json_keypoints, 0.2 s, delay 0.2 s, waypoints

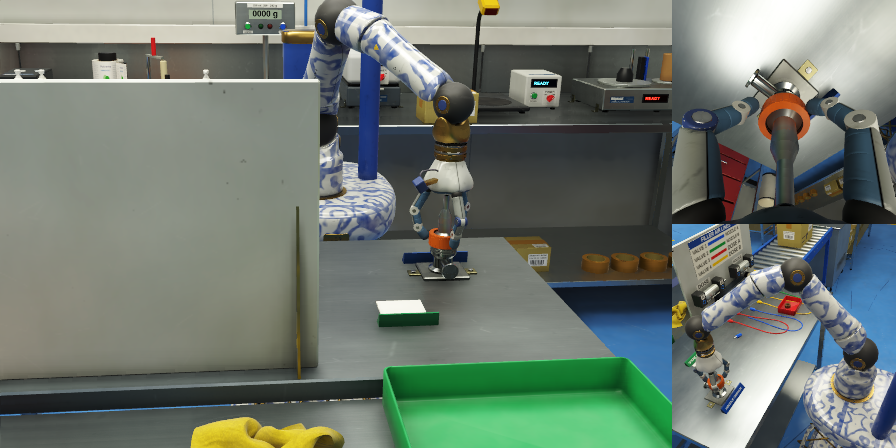R 519 213 930, 0 0 -100, -98 -19 0, 60, tips 0 -40 146, 32 19 146, -32 18 146. Base. Camera 1826 -144 1400, -94 11 -32, 11 99 1
{"arm": {"points": [518.8, 213.5, 1050.4, 558.2, 220.5, 930.4, 479.6, 205.6, 930.4], "thumb": [0.0, -40.2, 146.3], "index": [31.9, 18.7, 146.3], "middle": [-31.9, 18.2, 146.1]}, "base": [0.0, 0.0, 0.000]}

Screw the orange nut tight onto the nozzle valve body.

{"arm": {"points": [518.8, 213.5, 1047.9, 559.3, 227.5, 927.9, 478.7, 198.6, 927.9], "thumb": [0.0, -40.4, 147.1], "index": [34.9, 20.7, 146.2], "middle": [-35.4, 20.1, 147.0]}, "base": [0.3, 0.1, 0.000]}
